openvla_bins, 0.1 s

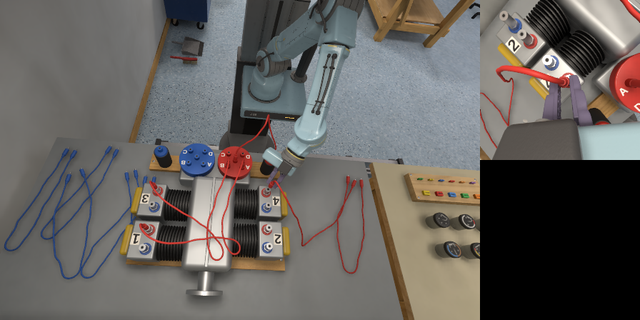R 109 73 716, -46 79 40, -80 -57 21, 12. Base. Camera 883, 10 -46 -88

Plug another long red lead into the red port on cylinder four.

127 129 131 128 129 128 0 128 128 128
